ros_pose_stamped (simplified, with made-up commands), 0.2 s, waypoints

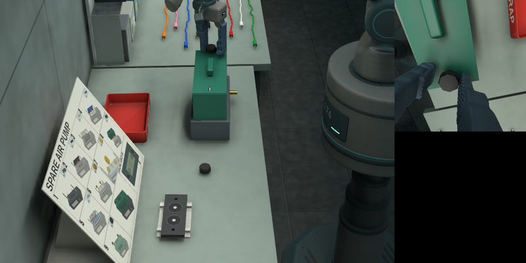R 458 -264 177, -1 0 -100, 67 -74 0, 41. Camera 965 1348 1146, -22 -77 -60, -95 30 -2
pose: {position: {x: 0.4583, y: -0.2640, z: 0.1775}, orientation: {x: -0.934, y: -0.359, z: 0.004, w: 0.001}}
gripper: {position: 0.0409}

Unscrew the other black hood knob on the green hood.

pose: {position: {x: 0.4571, y: -0.2615, z: 0.1775}, orientation: {x: -0.932, y: -0.362, z: 0.002, w: 0.002}}
gripper: {position: 0.0009}
